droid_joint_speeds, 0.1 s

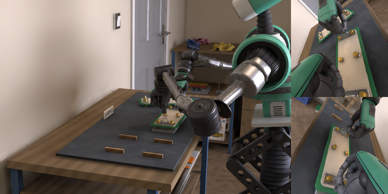R joints 40 54 -38 126 78 -73 -21, 393 -104 69, 0 0 -100, 27 96 0, 0, tips 17 42 106, 19 52 107, 7 43 73, -10 40 65, -21 39 59. L joints 50 50 -47 122 74 -70 -14, 421 76 71, 1 0 -100, -34 94 0, 0, tips 17 -41 106, 19 -51 107, 6 -43 73, -10 -40 65, -21 -39 58. Torso joints 229. Base. Camera -4 1742 600, 28 -92 -26, -96 -29 1

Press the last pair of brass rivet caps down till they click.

[0.10, -0.14, -0.05, -0.19, -0.16, 0.01, 0.12, 1.00, 0.000, 0.000, 0.000, 0.000, 0.000, 0.000, 0.001, 0.000, -0.013, 0.000, 0.000, -0.012, -0.002, 0.003, -0.010, 0.00, -0.28, -0.23, 0.39, -0.89, -0.17, 1.15, 1.00, 0.001, -0.003, -0.014, 0.000, 0.000, 0.000, 0.001, 0.001, -0.015, 0.000, 0.000, 0.000, 0.005, 0.000, -0.011, 0.001, 0.000, 0.000, 0.00]
